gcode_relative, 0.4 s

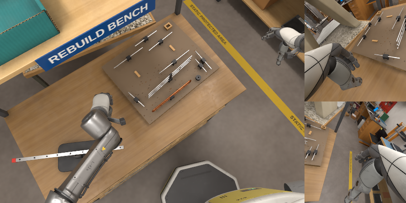R 632 -297 276, 0 0 -100, 100 0 0, 104, tips 9 -10 133, 25 112 135, 7 113 135, -11 113 131. L 571 411 164, 1 -1 -100, -100 9 -1, 28, tips 15 -28 134, 25 -73 136, 7 -73 136, -11 -44 71. Base. Camera 272 295 1098, 29 -7 -95, -23 -97 0

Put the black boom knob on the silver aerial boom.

T1 G91 G1 X-0.2 Y-0.4 Z0.0
T2 G91 G1 X35.3 Y-90.7 Z-9.7 A0.1 B0.3 C0.1 S28.0
